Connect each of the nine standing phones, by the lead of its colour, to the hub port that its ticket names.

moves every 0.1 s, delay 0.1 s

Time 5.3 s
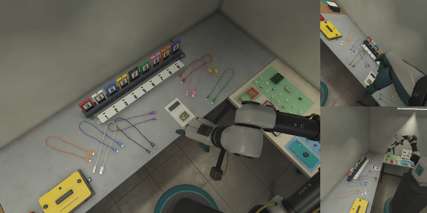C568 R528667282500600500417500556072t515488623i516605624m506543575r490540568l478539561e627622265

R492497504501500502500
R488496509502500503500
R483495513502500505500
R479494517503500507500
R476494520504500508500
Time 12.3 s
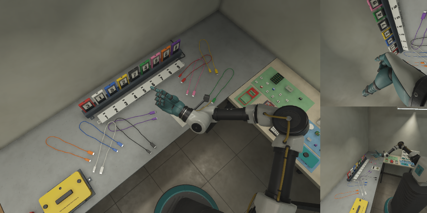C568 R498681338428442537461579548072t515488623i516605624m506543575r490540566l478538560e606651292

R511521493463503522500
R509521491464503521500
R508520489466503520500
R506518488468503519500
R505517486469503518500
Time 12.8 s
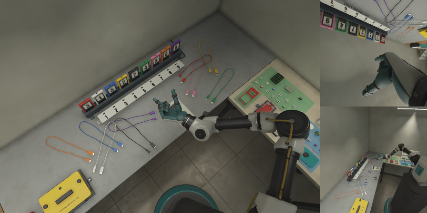C568 R505693336451457576431572496072t515488623i516605624m506543575r490540566l478538560e614660291

R504516486470503517500
R503514486473502516500
R501513486475502515500
R500512487477503513500
R500509487480502512500
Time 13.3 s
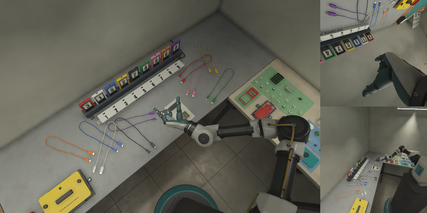C568 R508703330464490593413538470072t515488623i516605624m506543575r490540566l478538560e619669289

R499508487482502511500
R499506489484502509500
R499505491487502507500
R499503492490501506500
R498502493492501504500
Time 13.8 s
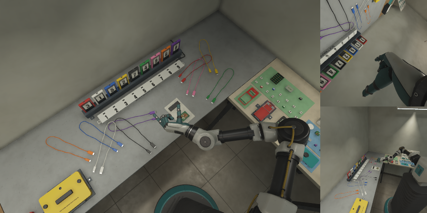C568 R508709324467514594407511466072t515488623i516605624m506543575r490540566l478538560e621673288

R498501495495500503500
hold
R499499499499500501500
hold
hold
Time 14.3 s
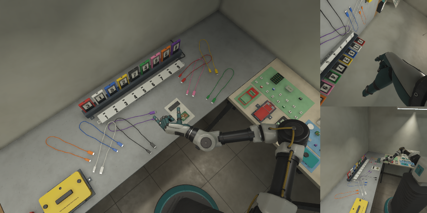C568 R508710322467520592406503466072t515488623i516605624m506543575r490540566l478538560e622675287

hold
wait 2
R500500500500501499500
R502502503499502500500
R504505506497503500500
R507509508495504500500
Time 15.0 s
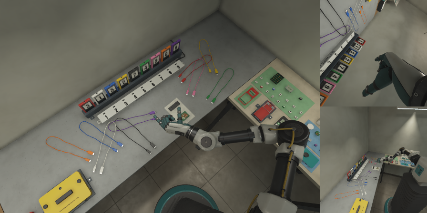C568 R509711323469521593406503467072t515488623i516605624m506543575r490540566l478538560e622676287

R509512509494505500500
R511516510492506501500
R511519509491506501500e509534485
R511523508489506502500e509540482
R510526506488505502500e506542480
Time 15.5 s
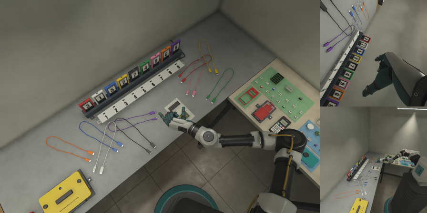C568 R515720329477534591403498476072t515488623i516605624m506543575r490540566l478538560e627689282

R508529503487504503500e504543478
R505531499486503504500e500543477
R501533495486502505500e497543474
R497533491486501506500
R493532488486500507500
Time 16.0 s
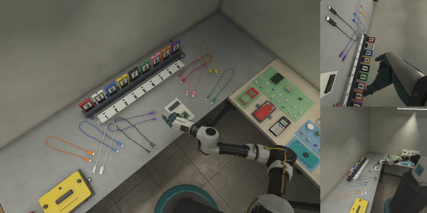C568 R519739328478556580402484485072t515488623i516605624m506543575r490540566l478538560e627716267

R489529485486499507500
R487526483487499508500
R485523482489499508500
R484519482490498508500
R484515483491498508500
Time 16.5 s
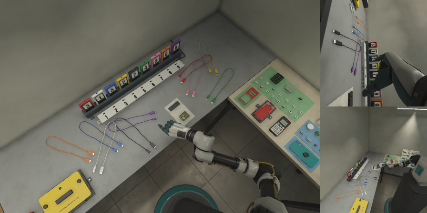C568 R513752320469567567406469488072t515488623i516605624m506543575r490540566l478538560e621731255

R485511485493498507500
R487508487495498506500
R490505490496499504500
R493503493497499503500
hold
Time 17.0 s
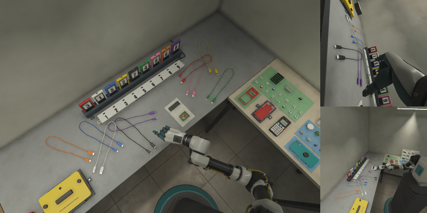C568 R506758313460570559410458489072t515488623i516605624m506543575r490540566l478538560e614739247

hold
hold
hold
hold
R498499500
hold
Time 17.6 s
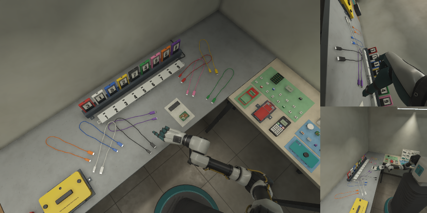C568 R506758313459570558410457489072t515488623i516605624m506543575r490540566l478538560e614740246

hold
hold
R501505490497499498500t500508502i499493502
R503512479492498495500t500512501i499489501
R505516467487496490500t500512501i500489501
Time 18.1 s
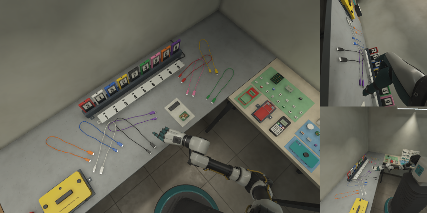C568 R506760311460573556410458489066t515491624i515602625m506543575r490540566l478538560e614740246

R505516462483493486500t500510498i500488496
R506512463480490483500t500509493i500488489
R507507468480489482500t500512487i501486483
R508502472481488482500t500511484i501490486
R509501474483488484500t501511488i501490492
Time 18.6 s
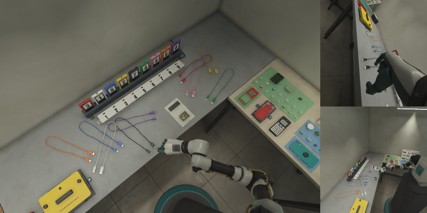C568 R510768292477594525403480485035t516511616i516579612m506543575r490540566l478538560e614739248

R507499480487491488500t501512493i501491498
R505499486490494491500t500504498i500498499m500500499r500500499l501501499
R502498492494496495500t501512496i502490496m500500497r500500497l501501498
Rt500501500i500498500m500501500r501500500l501500500
Rm500500501r500500501
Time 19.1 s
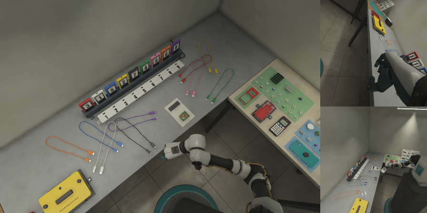C568 R514768283491599505403493475015t517525605i518568606m506543573r490540565l479539559e612736255

Rt500498501i500501502l500500501
Rt501508498i502491497m500500498r500500498l500501498
Rt500502499i500497499m500500499r500500499l500500499 B503499501
Rt500500501i499502501m500500501r500500501l500500501 B511494506
Rm500500502r500500501l500500501 B522488512
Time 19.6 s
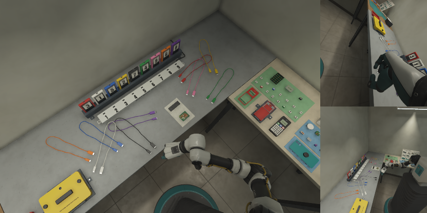C568 R514768284491599505403492475010t517528605i518563606m506543573r490540565l479539559e611736256

Rt500498501m500500501r500500501 B533483517
B540480520
Ri500501500 B541479521
B540480521
R502497495 B535483518
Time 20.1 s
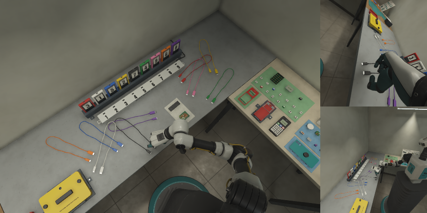C568 R494769301491600504405493468015t517525606i517568608m506543574r490540566l479539559e595736277

B526487514
B515492508
B507496504
B509494505
B519487510
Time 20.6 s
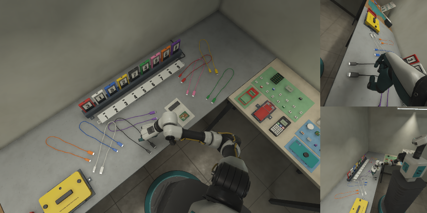C568 R484768307491599504407493465016t517525606i517569608m506543574r490540566l479539559e585736290

B531478516
B538473520
B541471522
B539472521
B533477518
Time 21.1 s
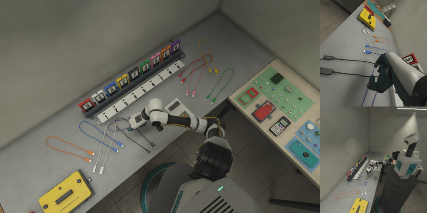C568 R466769325491600503409493458016t517525606i517569608m506543574r490540566l479539559e569736311

B523484513
B512492507
hold
hold
hold
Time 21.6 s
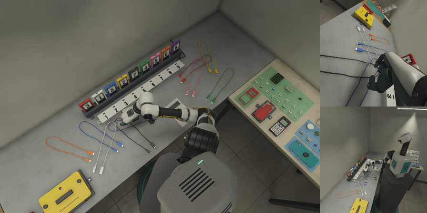C568 R458768329490599503411493455016t517525606i517569608m506543574r490540566l479539559e560736323

hold
hold
hold
hold
hold
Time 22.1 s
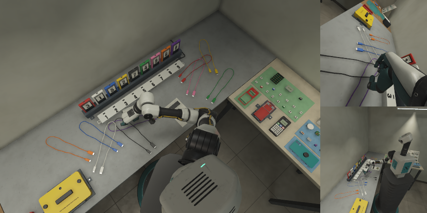C568 R458768330490599503411493455016t517525606i517569608m506543574r490540566l479539559e559736324

R501498497500499499500
R505499493496497495500
R510500487492493491500
R516500480487489486500
R522500475484486482500
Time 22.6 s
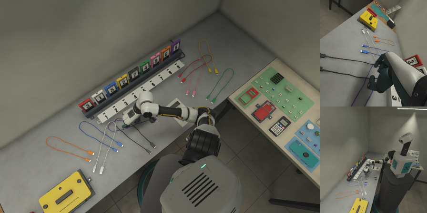C568 R462769326500600495414497450016t517525606i517569608m506543574r490540566l479539559e558735325

R528504471481485482500
R532510469481486484500
R534517470483489486500
R533520472486492489500
R526518479491495492500
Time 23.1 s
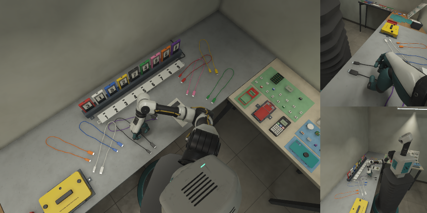C568 R479774311531590468427501431016t517525606i517569608m506543574r490540566l479539559e555736325

R518513486495497495500
R509506492497498497500
hold
R499499499
hold
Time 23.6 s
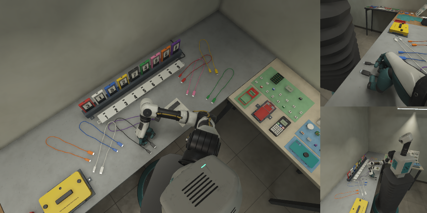C568 R486779305538585463431500428016t517525606i517569608m506543574r490540566l479539559e558738320

hold
R502504497
R505510494500501500500
R507514492
R506514491
R505512492
